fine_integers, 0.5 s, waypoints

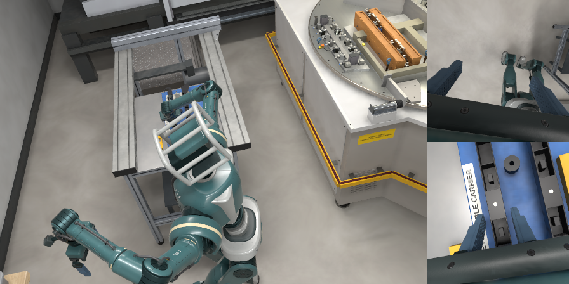R 325 -703 54, 10 -49 -87, -97 -23 2, 41. L 366 316 447, 0 0 -100, 0 -100 0, 110. Base. Camera -219 858 1560, 15 -67 -73, -99 -7 -14
32512,-70297,5415,21561,-17046,5610,4149,36619,31643,44662,-31413,-17,-1,11000,0,0,0

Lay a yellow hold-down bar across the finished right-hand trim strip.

33179,-69261,7376,21808,-17298,5136,4203,36610,31656,44673,-31414,-17,-5,11000,-19,-7,-1
